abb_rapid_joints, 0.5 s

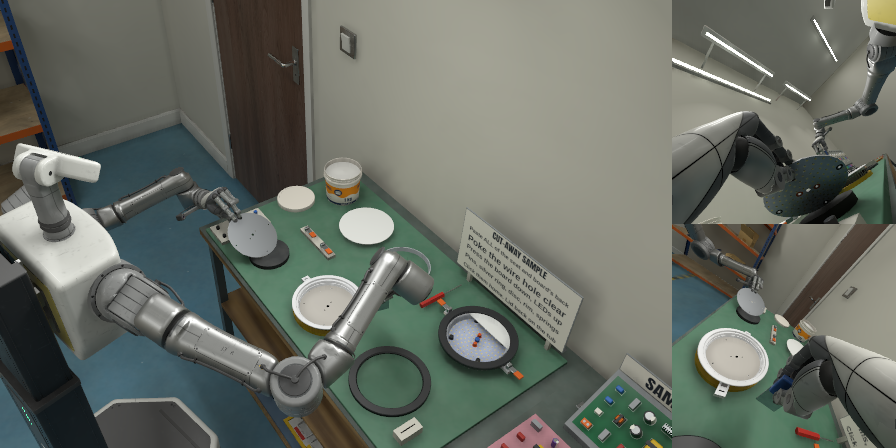R joints 25 79 -8 91 116 -75 -51, 588 -501 168, 11 13 -99, 47 87 17, 3, tips 17 42 133, 25 61 136, 6 60 135, -11 46 60. L joints 23 31 -14 91 141 -62 -83, 582 70 99, 8 -95 -29, -3 29 -96, 0, tips 17 -40 133, 25 -52 135, 6 -52 134, -11 -47 60. Torso joints 658. Base. Camera -311 -1176 1402, 55 51 -66, 68 -73 0
T_ROB_R: MoveAbsJ [25.4,78.8,-7.6,91.2,115.7,-74.9,-51.4], vmax, fine, tool0;
T_ROB_R: g_MoveTo 2.5;
T_ROB_R: Set_thumb [17.2,41.9,133.5];
T_ROB_R: Set_index [25.0,60.9,135.6];
T_ROB_R: Set_middle [6.0,60.3,134.5];
T_ROB_R: Set_ring [-10.7,46.4,60.0];
T_ROB_L: MoveAbsJ [23.4,31.0,-14.3,91.2,141.3,-61.5,-83.0], vmax, fine, tool0;
T_ROB_L: g_MoveTo 0.0;
T_ROB_L: Set_thumb [16.9,-40.2,133.3];
T_ROB_L: Set_index [24.9,-52.0,134.9];
T_ROB_L: Set_middle [6.5,-51.8,134.3];
T_ROB_L: Set_ring [-10.7,-47.0,60.1];
Set_torso [657.7];
Set_base [0.0,0.0,0.0];

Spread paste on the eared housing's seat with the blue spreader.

T_ROB_R: MoveAbsJ [38.2,68.0,-17.9,97.0,99.7,-62.7,-30.4], vmax, fine, tool0;
T_ROB_R: g_MoveTo 0.0;
T_ROB_R: Set_thumb [23.7,87.8,104.5];
T_ROB_R: Set_index [20.0,33.3,121.4];
T_ROB_R: Set_middle [4.6,37.6,119.7];
T_ROB_R: Set_ring [-10.7,46.2,60.3];
T_ROB_L: MoveAbsJ [23.4,31.0,-14.3,91.3,141.4,-61.5,-83.0], vmax, fine, tool0;
T_ROB_L: Set_thumb [15.9,-86.2,105.3];
T_ROB_L: Set_index [18.3,-29.7,122.8];
T_ROB_L: Set_middle [4.4,-32.7,121.8];
T_ROB_L: Set_ring [-10.7,-47.1,60.1];
Set_base [-0.1,0.1,0.0];
